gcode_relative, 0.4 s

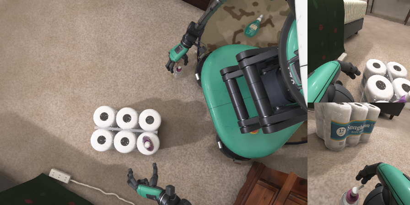R 285 -265 120, -5 34 -94, 98 17 1, 68, tips 15 5 124, 24 88 126, 6 88 125, -10 40 66, -21 39 59. L 592 160 318, -1 -70 -71, -100 2 0, 84, tips 15 3 124, 23 -96 126, 6 -96 125, -10 -40 65, -21 -39 59. Camera 506 34 1191, -4 -14 -99, -96 28 0

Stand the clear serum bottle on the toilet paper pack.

T1 G91 G1 X-0.8 Y3.8 Z-10.3 A0.0 B0.0 C0.0 S68.9
T2 G91 G1 X11.4 Y8.0 Z4.4 A1.7 B-0.1 C0.2 S84.2
